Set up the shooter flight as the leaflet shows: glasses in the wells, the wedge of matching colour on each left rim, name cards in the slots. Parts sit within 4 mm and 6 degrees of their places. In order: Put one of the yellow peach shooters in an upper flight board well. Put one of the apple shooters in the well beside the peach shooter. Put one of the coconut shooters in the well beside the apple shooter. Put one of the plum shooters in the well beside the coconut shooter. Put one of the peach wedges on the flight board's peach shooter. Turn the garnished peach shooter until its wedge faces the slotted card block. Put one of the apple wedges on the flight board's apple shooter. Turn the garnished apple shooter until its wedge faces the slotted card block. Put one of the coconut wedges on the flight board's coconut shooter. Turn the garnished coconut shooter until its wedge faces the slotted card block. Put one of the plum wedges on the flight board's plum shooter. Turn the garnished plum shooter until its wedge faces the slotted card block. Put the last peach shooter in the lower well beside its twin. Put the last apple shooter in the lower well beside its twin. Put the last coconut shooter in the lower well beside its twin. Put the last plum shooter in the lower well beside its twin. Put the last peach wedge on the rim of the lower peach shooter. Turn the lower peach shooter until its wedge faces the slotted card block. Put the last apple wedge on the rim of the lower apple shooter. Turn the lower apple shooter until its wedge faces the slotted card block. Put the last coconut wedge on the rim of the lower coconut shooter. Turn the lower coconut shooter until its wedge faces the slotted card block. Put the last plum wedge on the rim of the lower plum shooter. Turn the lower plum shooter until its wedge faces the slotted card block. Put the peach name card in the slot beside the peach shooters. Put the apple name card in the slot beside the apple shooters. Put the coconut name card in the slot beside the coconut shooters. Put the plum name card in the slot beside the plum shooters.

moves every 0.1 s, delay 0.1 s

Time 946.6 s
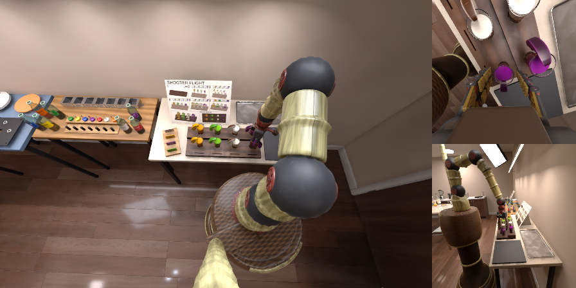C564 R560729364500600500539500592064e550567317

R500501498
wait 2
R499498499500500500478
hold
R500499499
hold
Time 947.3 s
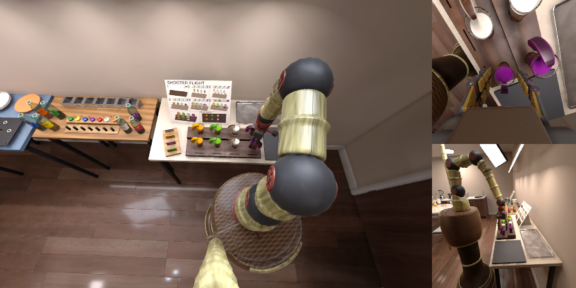C564 R560730364500600500539500592064e550567318

hold
hold
hold
hold
hold
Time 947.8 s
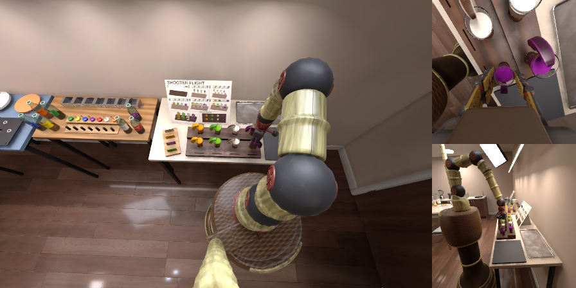C564 R560730364500600500539500592049e550567318

R499498499500500500490
hold
hold
hold
hold
hold
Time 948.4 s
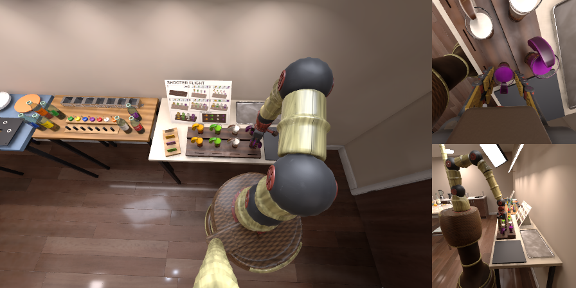C564 R560730364500600500539500592048e550567318

R500498499501508500500
R500498498501518500500
R500498498500527500500
R500498498500535500500
R499498499500542500500
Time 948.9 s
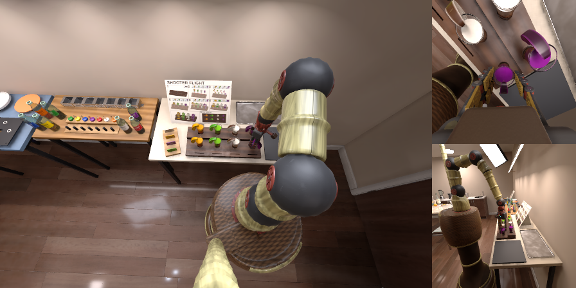C564 R560730364500600500566499575048e550567318

R499498498500545501500
R499498498500547501500
R499498498500547500500
R499498498500547500500
R499498498500547501500
